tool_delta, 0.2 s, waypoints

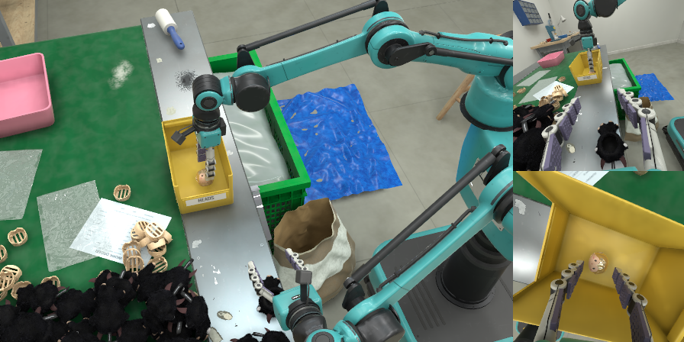R -150 1065 909, -10 99 -1, -36 -2 93, 58. L 21 970 555, -33 33 88, 93 -1 36, 72. Camera 1132, -1 77 64, 100 1 0

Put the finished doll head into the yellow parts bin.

R500501396501500500500 L500501501500499501500
